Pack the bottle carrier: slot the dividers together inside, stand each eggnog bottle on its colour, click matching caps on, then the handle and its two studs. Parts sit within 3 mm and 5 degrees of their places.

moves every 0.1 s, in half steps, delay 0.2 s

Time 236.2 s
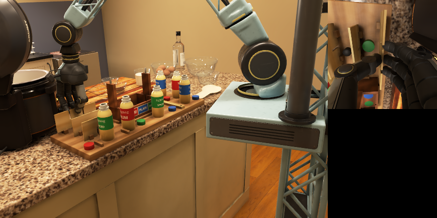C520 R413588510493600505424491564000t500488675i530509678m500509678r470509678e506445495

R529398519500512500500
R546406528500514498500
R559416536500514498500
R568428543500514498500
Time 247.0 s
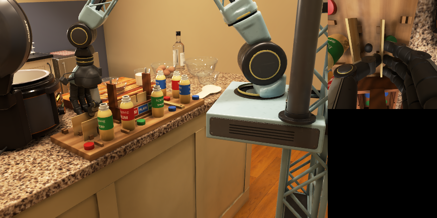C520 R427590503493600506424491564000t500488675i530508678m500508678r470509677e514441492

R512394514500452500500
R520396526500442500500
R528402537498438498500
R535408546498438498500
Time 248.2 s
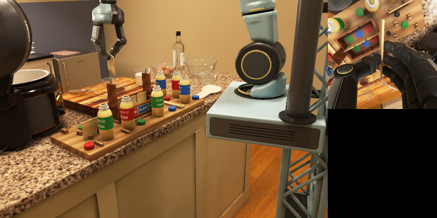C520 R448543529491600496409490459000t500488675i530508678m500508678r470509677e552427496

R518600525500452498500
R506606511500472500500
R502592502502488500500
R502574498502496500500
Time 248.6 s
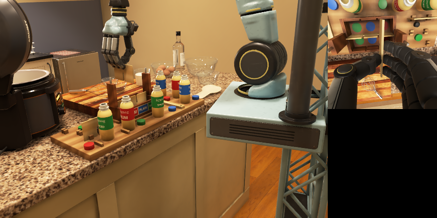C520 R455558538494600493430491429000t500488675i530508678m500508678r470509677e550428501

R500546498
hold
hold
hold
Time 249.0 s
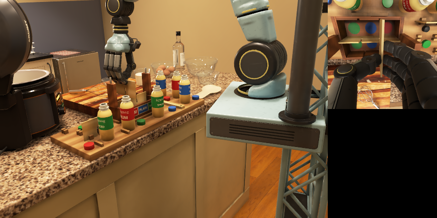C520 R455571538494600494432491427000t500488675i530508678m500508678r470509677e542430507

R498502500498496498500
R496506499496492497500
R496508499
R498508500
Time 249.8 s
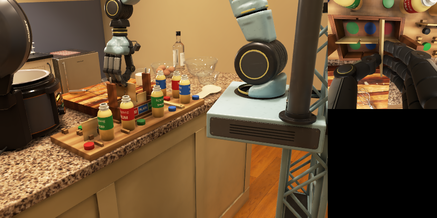C520 R454574538495600492435491425000t500488675i530508678m500508678r470509677e540431509

R502520500
hold
hold
hold
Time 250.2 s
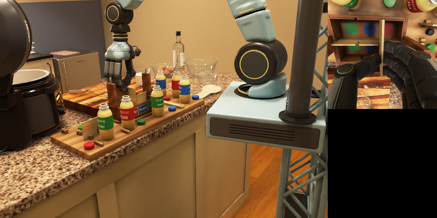C520 R454578538495600492435491425000t500488675i530508678m500508678r470509677e537433510

R502526498504500503500
R502546498
R502560498504500503500
R500560500
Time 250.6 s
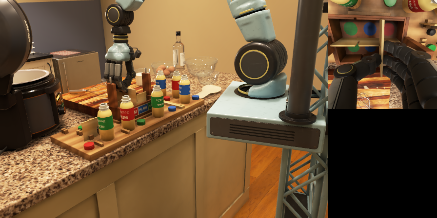C520 R454581538494600493435491425000t500488675i530508678m500508678r470509677e537433511

R502554500
R502544500t500523488i500486494m500487495r500489496
R502520500t500508496i500495498m500495498r500496498
R502500498t500499500i500499500m500499500r500499500
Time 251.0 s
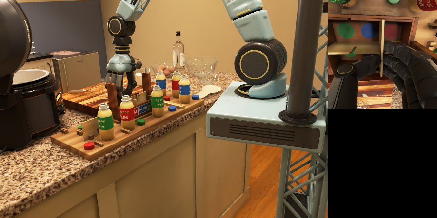C520 R454591538494600494435491425000t500488675i530508678m500508678r470509677e531436514

Rt500499500i500501500m500500499r500500499
Rt500499500m500501500r500501500
R502500500
Rt500498500i500503500m500503500r500503500
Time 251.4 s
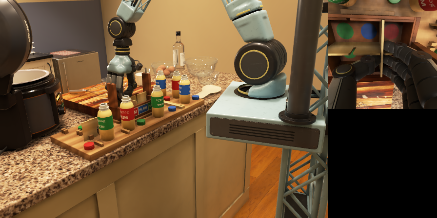C520 R454591538494600494435491425001t500486675i530509678m500510678r470511678e531436514

Rt500495500i500507499m500507499r500506500
Rt500493500i500508499m500507499
Rt500496501i500505500m500505500
Rt500498501i500503501
Rm500501501r500502501
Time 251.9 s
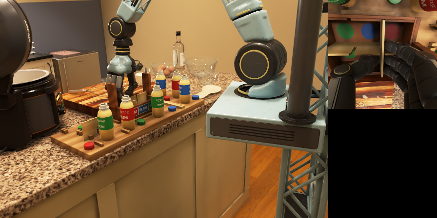C520 R455591538494600494435491425011t500482675i530515678m500515677r470516678e531436514

R500496500t500498500i500503500m500503500r500503500
R500476500t500495500i500506500m500506500r500506500
R500450500t500491500i500509500m500509500r500509500
R498418500500498500500t500489500i500514500m500513500r500511500
R499400496500494500500t500490500i500515499m500514500r500510500
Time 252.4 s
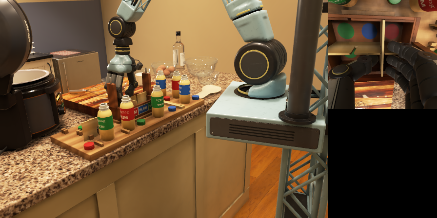C520 R455590538494600494435491425018t500478676i530519678m500520678r470520678e532435514

R497392483500488498500t500493500m500510500
R495394469500480498500i500503500m500503500
R491408444500476498500i500498501m500499500
R486426421500474498500m500498500
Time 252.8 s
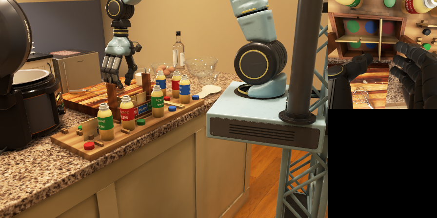C520 R454571536494600494438491422044t500467676i530535678m500534678r470531678e543430507

R483452402500474498500i500498500
R483472392502474498500
R484488388502476498500
R484496388500476498500
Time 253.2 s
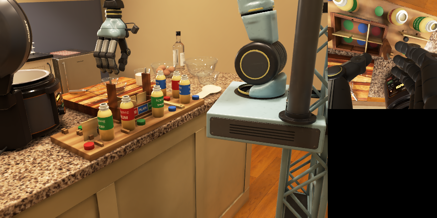C520 R452555522496600494453493412044t500466676i530533678m500533678r470532678e550427498

R481510390500476498500
R483522392500474498500
R487546405500476498500
R490564425500478500500
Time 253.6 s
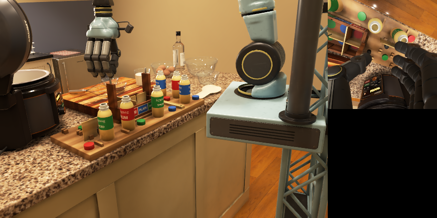C520 R449554499498600495469495405044t500466676i530533678m500533678r470532678e550427494

R493572458500484500500
R496562485
R502536498498498502500
R502512502
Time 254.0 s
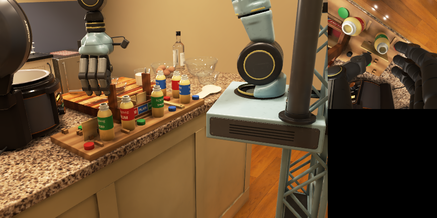C520 R446566483500600496484496401044t500466676i530533678m500533678r470532678e540429494

hold
R500500500
R500504500
R500518500
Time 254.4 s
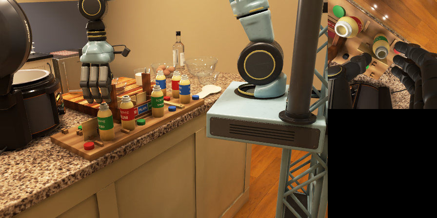C520 R447570483499600495485495401044t500466676i530533678m500533678r470532678e538430495

R498534502
R498546502
R500546500
R502530500
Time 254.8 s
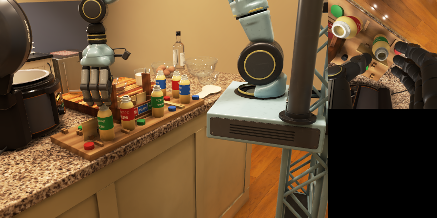C520 R446574483499600495485495401044t500466676i530533678m500533678r470532678e535431496

hold
hold
hold
hold
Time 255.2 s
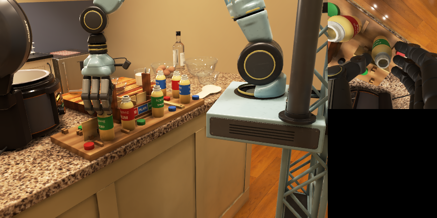C520 R446580483499600495485495401044t500466676i530533678m500533678r470532678e531433497

Rt500502500i500498500m500499500r500498500
R500500500t500505500i500495500m500495500r500495500
R500502500m500492500
Rt500505500i500495500m500496500r500495500
Rt500505500i500495500m500495500r500495500
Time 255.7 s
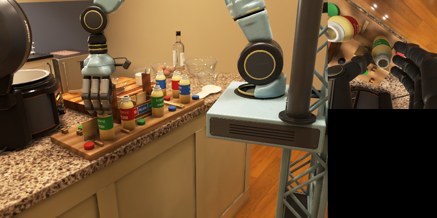C520 R446580483499600495485495401039t500468676i530530678m500530678r470530678e531433497

Rt500505500i500495500m500496500r500495500
Rt500503499i500499500m500498500r500499500
Rt500512495i500496498m500494498r500496498
Rt500521491i500492497m500488496r500492497
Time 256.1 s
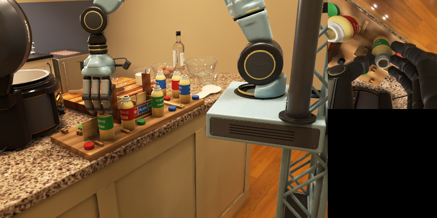C520 R446580483499600495485495401031t500473676i530524678m500526678r470524678e531433497

Rt500519492
R500496500t500516494i500493498m500484495r500493498
R505482507t500512496m500481495
R510470516t500510497i500498500m500481495r500498500
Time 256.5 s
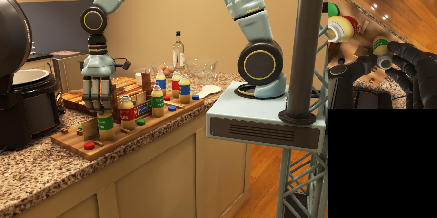C520 R446581483499600495485495401027t500479673i530517675m500530679r470517675e531433497

R520478529t500509498i500500501m500485497r500500501
R522496538t500507498i500502501m500486497r500502501
R516514529t500505499i500503501m500488497r500503501
R506518511t500502499i500504501m500489497r500504501
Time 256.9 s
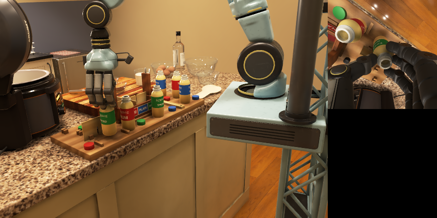C520 R449577487499600495485495401027t500479674i530515675m500529679r470515675e535431497

R502518500t500501500i500505502m500491498r500505502
R500514498t500501500i500503501m500493498r500503501
Ri500499500m500499500r500499500
R500500500t500502500i500497499m500502501r500497499
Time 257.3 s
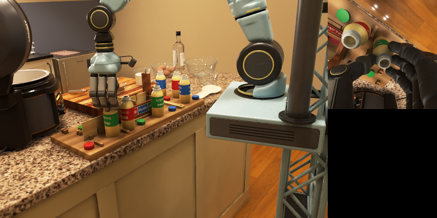C520 R450580490499600495485495401029t500476675i530520677m500528679r470519677e534432499

Rt500501500i500498499r500498499
Rt500500499i500500499m500502500r500500499
Rt500499499
Rt500497499i500504500m500504499r500504500
Rt500492500i500509501m500506499r500509501
Rt500488501i500512502r500512502
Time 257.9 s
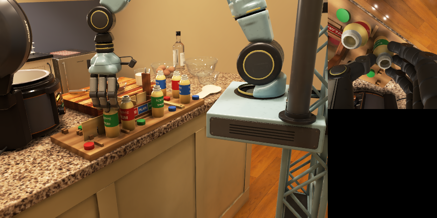C520 R450581490499600495485495401032t500476675i530518676m500531679r470518676e534432499

Rm500502500r500510502
Rt500495500i500506501m500499499r500507501
Rt500499500m500497499
Ri500502500
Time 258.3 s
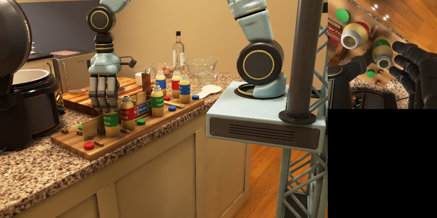C520 R450581490499600495485495401047t500466676i530529677m500536678r470529677e534432499

Rm500498500
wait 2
R500486500500508500500t500503500i500497500m500498500r500497500
R500472500500520500500t500506500i500494500m500494500r500494500
R500464500500538500500t500509500i500490500m500491500r500490500
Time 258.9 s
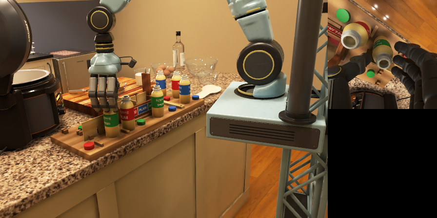C520 R450581490499600495485495401045t500465676i530532678m500533678r470532678e534432499

R500464500498550500500t500511500i500490500m500489500r500490500
R494462499498558500500t500503500i500499500m500499500r500499500
R492462499498560500500t500513496i500494498m500494498r500494498
R488462498500562500500t500501500i500498500m500498500r500498500
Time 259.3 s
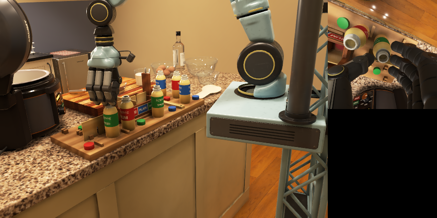C520 R450574490498600495462495408029t500473676i530523678m500525678r470524678e539430496

R482466497500562500500i500500501m500500501r500500501
R476474498500560500500t500510497i500495499m500495499r500495499
R468482497498560500500t500499501i500500501m500500501r500500501
R464494496498560502500t500501500i500499500m500498500r500498500
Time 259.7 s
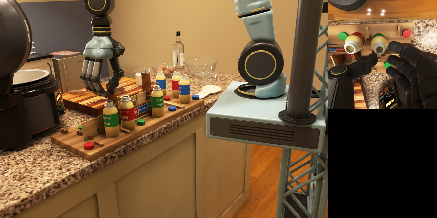C520 R448567489495600496426494433020t500478675i530521678m500522678r470521678e543428493

R462504494500562502500t500508498i500494499m500494499r500494499
R466516495500562500500t500499501i500499500m500499500r500499500
R470522495500560502500t500497502i500501501r500501501
R476530498500560502500
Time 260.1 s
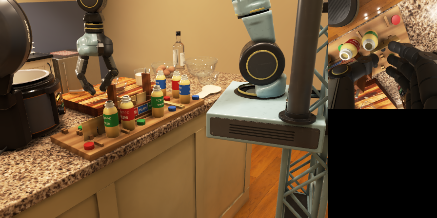C520 R441565488494600498405493470014t500481674i530519678m500519678r470518678e539429492

R484534497500560502500
R486536498500562502500i500501500r500501500
R490538498502562502500t500499500
R494538497502560502500
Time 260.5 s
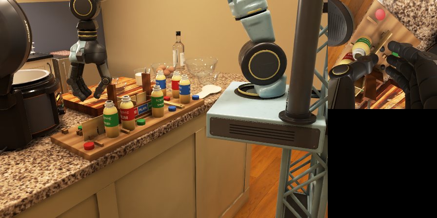C520 R435570488493600501401493513016t500479676i530519678m500519678r470519678e532432490

R498538498502556500500
R500536500500544500500
R500532500500530502500
R502520500500516502500
